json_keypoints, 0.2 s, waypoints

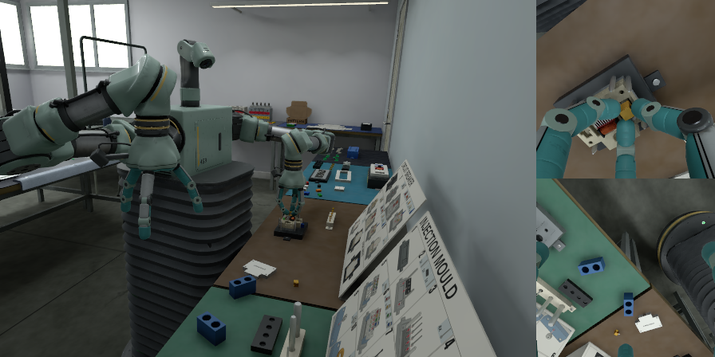R 314 -477 241, 0 0 -100, -49 87 0, 142, tips 0 -82 147, 71 41 147, -71 41 147. L 357 109 65, 0 1 -100, -14 99 1, 12, tips 0 15 147, 12 -7 146, -11 -6 147. Base. Camera 763 -942 485, -41 87 -26, 90 44 4
{"right": {"points": [313.2, -477.2, 361.1, 353.2, -548.1, 241.4, 274.0, -406.7, 240.8], "thumb": [0.0, -81.8, 146.7], "index": [70.7, 40.8, 146.7], "middle": [-70.7, 40.8, 146.7]}, "left": {"points": [356.4, 107.9, 184.6, 354.7, 125.0, 64.8, 359.0, 93.4, 64.5], "thumb": [0.0, 14.8, 146.6], "index": [12.3, -7.0, 146.2], "middle": [-11.2, -6.3, 146.6]}, "base": [0.0, 0.0, 0.000]}

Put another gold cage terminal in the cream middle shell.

{"right": {"points": [313.2, -477.4, 361.1, 353.2, -548.3, 241.3, 274.0, -406.8, 240.9]}, "left": {"points": [356.4, 107.8, 181.6, 355.1, 123.1, 61.7, 358.9, 95.7, 61.4], "thumb": [0.0, 13.9, 146.3], "index": [10.9, -6.1, 145.7], "middle": [-9.6, -5.5, 145.9]}, "base": [0.1, -0.1, 0.000]}
